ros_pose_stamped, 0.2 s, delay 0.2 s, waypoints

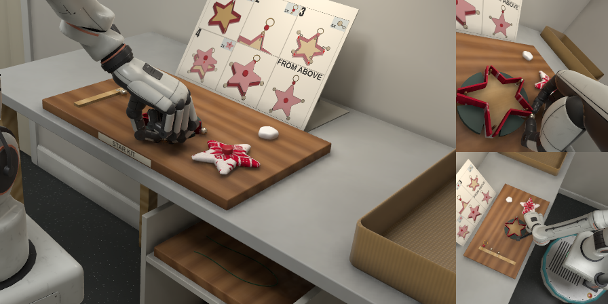R 497 98 22, 5 -4 -100, 66 -75 6, 2, tips 24 49 154, 25 83 157, 9 63 94, -14 59 84, -31 58 76. Camera -249 -832 656, 62 62 -47, 73 -67 8
pose: {position: {x: 0.4967, y: 0.0978, z: 0.0221}, orientation: {x: 0.936, y: 0.350, z: 0.015, w: 0.026}}
gripper: {position: 0.0021}
thumb: {thumb_x: 0.0244, thumb_y: 0.0494, thumb_z: 0.1544}
index: {index_x: 0.0255, index_y: 0.0825, index_z: 0.1569}
middle: {middle_x: 0.0094, middle_y: 0.0630, middle_z: 0.0944}
ring: {ring_x: -0.0145, ring_y: 0.0593, ring_z: 0.0839}
little: {little_x: -0.0306, little_y: 0.0578, little_z: 0.0759}

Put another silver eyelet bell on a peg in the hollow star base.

pose: {position: {x: 0.4967, y: 0.0978, z: 0.0220}, orientation: {x: 0.936, y: 0.351, z: 0.015, w: 0.025}}
gripper: {position: 0.0052}
thumb: {thumb_x: 0.0244, thumb_y: 0.0474, thumb_z: 0.1544}
index: {index_x: 0.0255, index_y: 0.0846, index_z: 0.1569}
middle: {middle_x: 0.0093, middle_y: 0.0625, middle_z: 0.0948}
ring: {ring_x: -0.0148, ring_y: 0.0597, ring_z: 0.0836}
little: {little_x: -0.0299, little_y: 0.0574, little_z: 0.0765}
